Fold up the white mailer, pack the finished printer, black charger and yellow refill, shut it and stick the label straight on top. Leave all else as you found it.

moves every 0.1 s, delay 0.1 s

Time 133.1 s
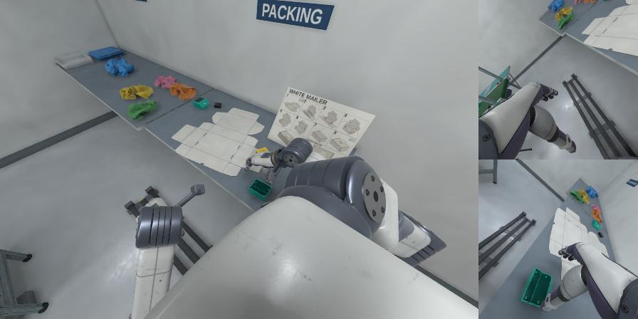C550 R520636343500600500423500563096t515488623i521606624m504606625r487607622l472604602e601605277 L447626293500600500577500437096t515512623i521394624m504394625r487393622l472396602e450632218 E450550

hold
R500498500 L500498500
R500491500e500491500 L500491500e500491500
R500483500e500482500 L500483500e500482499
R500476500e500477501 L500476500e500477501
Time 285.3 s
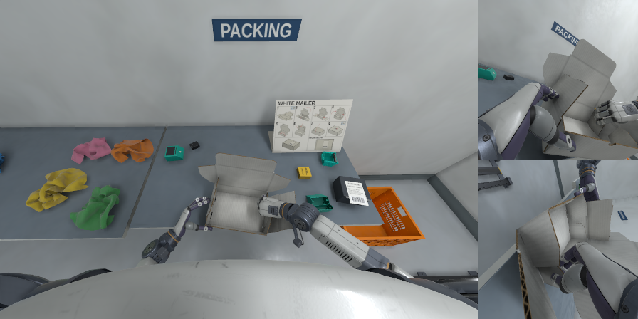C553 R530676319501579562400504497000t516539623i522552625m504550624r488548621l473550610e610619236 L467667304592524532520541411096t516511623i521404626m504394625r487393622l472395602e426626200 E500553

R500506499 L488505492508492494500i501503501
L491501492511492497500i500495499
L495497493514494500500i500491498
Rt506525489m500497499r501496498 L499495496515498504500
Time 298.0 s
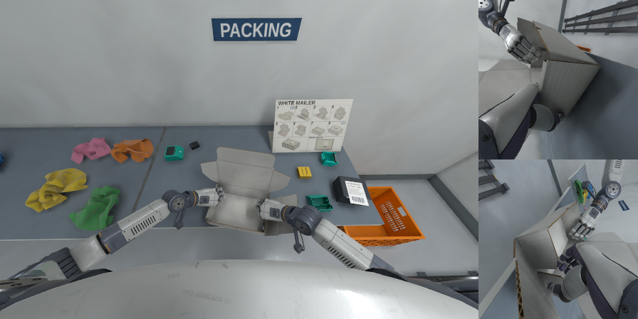C553 R531675312505586551400501508035t515520624i520570625m504569625r488566621l472569610e609619230 L471681331510577563401500516008t515455622i521432624m504432625r488433621l473430609e391616250 E500553

R497497482495505501500i501500500m500501500
R497498481496504501500i501500500 Lt501483492m501506498r500504499
R497499482497503501500
R498499489498502500500
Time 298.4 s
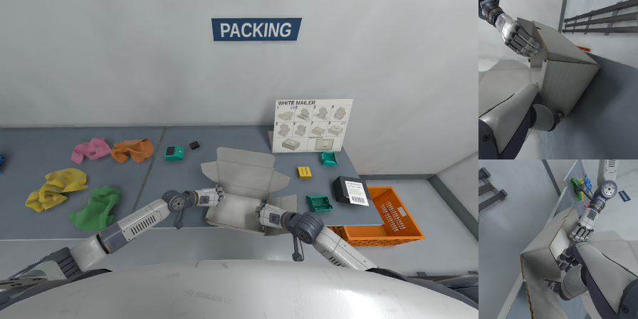C553 R530674304506589546401500513032t515523624i521570625m504570625r488570622l472573609e608619223 L471681331510577562401500516007t515454622i521433624m504433624r488433621l473430609e391616250 E500553

Lt501484493i499505499m500506498
hold
hold
Li500506499m500506498
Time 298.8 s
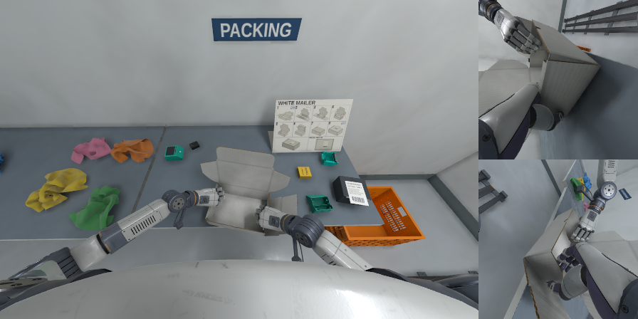C553 R530674303507589545401500514032t515523624i521570625m504570625r488570622l472573609e607619222 L471681331510578562401500516006t515454622i521433624m504433624r488433621l473430609e391616250 E500553

hold
Lm500507498
R500500499 Lt502484493r500504499
hold
hold
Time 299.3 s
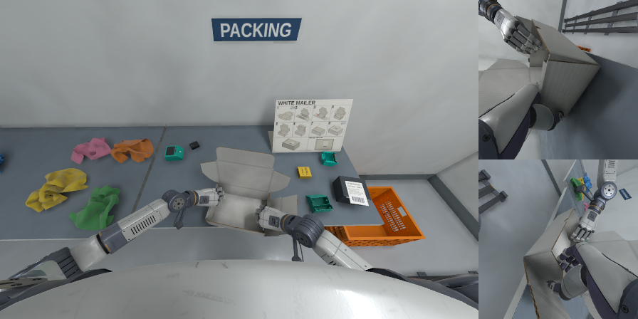C553 R530674303507589545401500514032t515523624i521570625m504570625r488570622l472573609e607619222 L471681331510578562401500516005t515454622i521434625m504434624r487434621l473430609e391616250 E500553

Lt501483493r501504499
R500496499 L500503500501500500500t501485494i500504499
R500491497 L501507500501500501500
R500486495 L501510499t501486494
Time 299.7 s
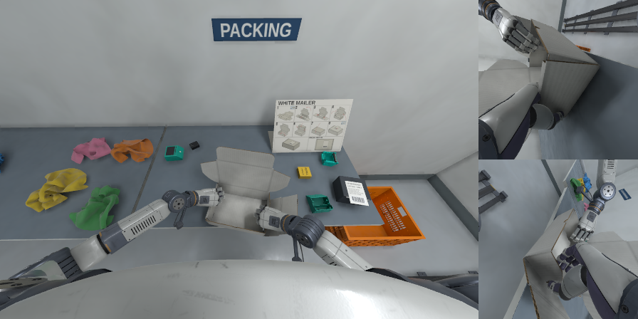C553 R530672302507589545401500514032t515523624i521570625m504570625r488570622l472573609e608619222 L471682332509577563401499516005t515454623i521434624m504434624r488434621l473430609e392616250 E500553

R500483495e502497495 L500513499500500501500t501486494i500503499
R499482496e502498495 L500516500500500502500t503484492i500505498m500505499r500502500
R499482497e502498496 L500520500t503484493
R499485498e502498497 L500522499501501502500
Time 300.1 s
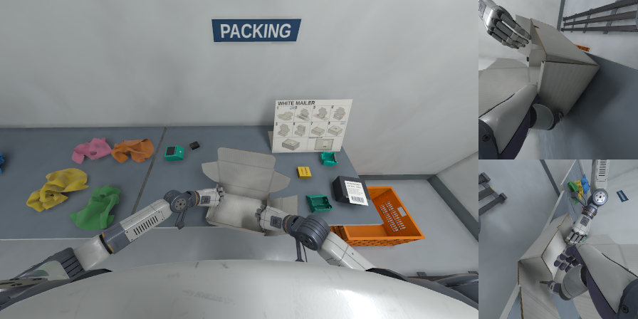C553 R530665300507589545401500514032t515523624i521570625m504570625r488570622l472573609e609618221 L471683332508578563401498515005t513455623i521435624m504435624r488434621l473430609e393617251 E500553

R500489499e502498498 L500524499i500504499m500504499
R500495501e502500499 L499524499
Re501501500 L499523500r500502500
L499523500503502501500t505483493i500503500
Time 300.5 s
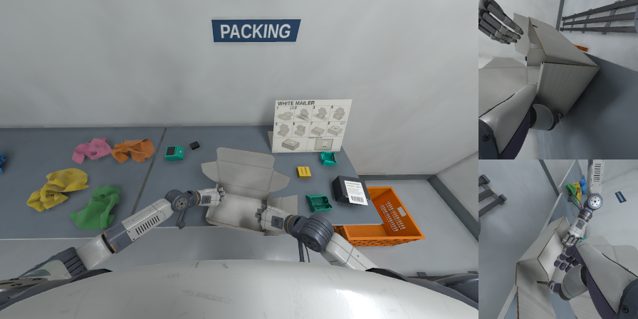C553 R530661299507589545401500514032t515523624i521570625m504570625r488570622l472573609e609617221 L471684333506579561401497514005t512456623i521436623m504436624r488436621l473430609e393618252 E500553

hold
Lr500502500
hold
hold
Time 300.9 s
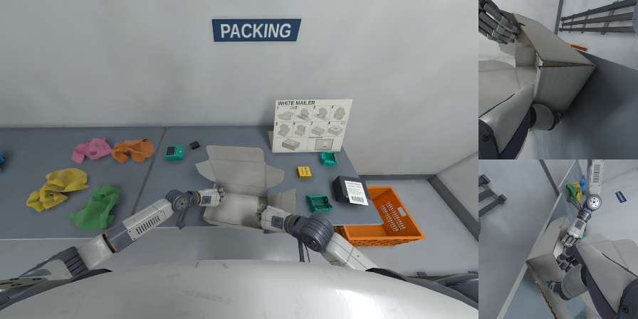C553 R530661299507589545401500514032t515523624i521570625m504570625r488570622l472573609e609617221 L471685333506579561401497515005t512456623i521436623m504437624r488438621l473430609e394618252 E500553

hold
hold
R500501505
R500501506
hold
